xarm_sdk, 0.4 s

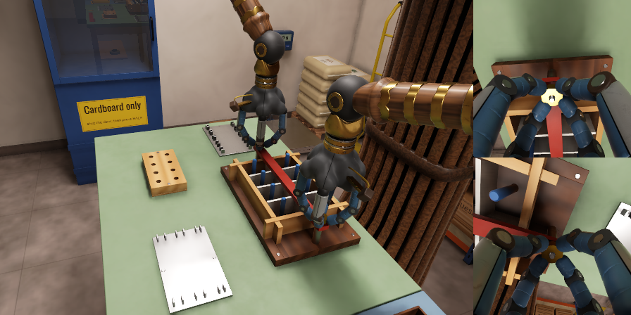R 421 -101 955, 0 0 -100, -44 -90 0, 22, tips 0 -20 177, 20 0 176, 0 21 176, -21 -1 177. L 420 245 955, 0 0 -100, 75 66 0, 22, tips 0 20 178, 20 -4 178, -6 -22 178, -21 4 178. Base. Camera 830 722 1475, -32 -78 -53, -94 35 5
right.set_servo_cartesian([420.6, -100.9, 954.7, 179.8, -0.3, -26.0])
right.set_gripper_position(94)
right.move_thumb(0.0, -20.3, 176.5)
right.move_index(20.4, 0.3, 176.1)
right.move_middle(-0.4, 20.9, 176.1)
right.move_ring(-20.8, -0.6, 176.7)
left.set_servo_cartesian([420.3, 244.8, 955.0, 179.9, 0.0, 131.2])
left.set_gripper_position(94)
left.move_thumb(0.0, 19.7, 177.5)
left.move_index(19.7, -3.8, 177.6)
left.move_middle(-5.9, -21.6, 177.9)
left.move_ring(-20.8, 4.4, 178.1)
base.move(0.0, 0.0, 0.0)

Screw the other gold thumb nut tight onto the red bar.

right.set_servo_cartesian([421.6, -100.9, 955.6, 179.8, -0.3, -48.8])
right.set_gripper_position(26)
right.move_thumb(0.0, 1.0, 163.9)
right.move_index(-10.4, -0.3, 155.7)
right.move_middle(-0.4, -10.4, 155.4)
right.move_ring(12.0, -0.2, 154.8)
left.set_servo_cartesian([419.7, 245.0, 956.1, 180.4, -0.1, 112.7])
left.set_gripper_position(21)
left.move_thumb(0.0, -4.6, 161.5)
left.move_index(-16.9, 5.8, 151.9)
left.move_middle(6.1, 14.7, 151.6)
left.move_ring(17.5, -5.1, 151.3)
